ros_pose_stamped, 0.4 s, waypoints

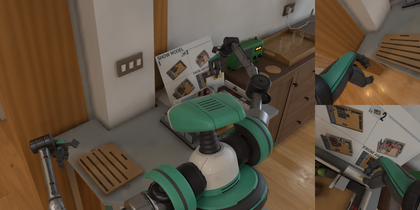R 595 -570 133, -25 12 -96, 97 -4 -25, 3, tips 15 35 124, 24 53 126, 6 54 125, -10 43 56, -22 42 51. L 522 379 144, 0 -1 -100, -82 57 0, 32, tips 15 -23 125, 24 -70 126, 7 -70 125, -10 -40 66, -21 -39 60. Base. Camera -406 644 1070, 63 -50 -59, -63 -78 -1
right_pose: {position: {x: 0.5946, y: -0.5700, z: 0.1329}, orientation: {x: -0.718, y: -0.682, z: 0.049, w: 0.129}}
right_gripper: {position: 0.0031}
right_thumb: {thumb_x: 0.0150, thumb_y: 0.0353, thumb_z: 0.1240}
right_index: {index_x: 0.0241, index_y: 0.0529, index_z: 0.1258}
right_middle: {middle_x: 0.0065, middle_y: 0.0540, middle_z: 0.1251}
right_ring: {ring_x: -0.0104, ring_y: 0.0426, ring_z: 0.0560}
right_little: {little_x: -0.0218, little_y: 0.0417, little_z: 0.0506}
left_pose: {position: {x: 0.5221, y: 0.3794, z: 0.1445}, orientation: {x: 0.465, y: -0.885, z: 0.003, w: 0.004}}
left_gripper: {position: 0.0321}
left_thumb: {thumb_x: 0.0150, thumb_y: -0.0231, thumb_z: 0.1245}
left_index: {index_x: 0.0236, index_y: -0.0702, index_z: 0.1257}
left_middle: {middle_x: 0.0065, middle_y: -0.0702, middle_z: 0.1254}
left_ring: {ring_x: -0.0102, ring_y: -0.0400, ring_z: 0.0658}
left_little: {little_x: -0.0214, little_y: -0.0390, little_z: 0.0597}
base: {forward: 0.0000, left: 0.0000, turn_left: 0.000}

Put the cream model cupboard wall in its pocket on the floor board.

right_pose: {position: {x: 0.5956, y: -0.5686, z: 0.1189}, orientation: {x: -0.730, y: -0.671, z: 0.038, w: 0.126}}
right_gripper: {position: 0.0000}
right_thumb: {thumb_x: 0.0169, thumb_y: 0.0500, thumb_z: 0.1197}
right_index: {index_x: 0.0218, index_y: 0.0446, index_z: 0.1219}
right_middle: {middle_x: 0.0054, middle_y: 0.0470, middle_z: 0.1214}
right_ring: {ring_x: -0.0106, ring_y: 0.0428, ring_z: 0.0558}
right_little: {little_x: -0.0210, little_y: 0.0410, little_z: 0.0510}
left_pose: {position: {x: 0.5226, y: 0.3797, z: 0.1446}, orientation: {x: 0.465, y: -0.885, z: 0.003, w: 0.004}}
left_thumb: {thumb_x: 0.0152, thumb_y: -0.0230, thumb_z: 0.1245}
left_middle: {middle_x: 0.0065, middle_y: -0.0699, middle_z: 0.1254}
left_ring: {ring_x: -0.0103, ring_y: -0.0404, ring_z: 0.0655}
left_little: {little_x: -0.0212, little_y: -0.0390, little_z: 0.0597}
base: {forward: 0.0000, left: -0.0001, turn_left: 0.000}
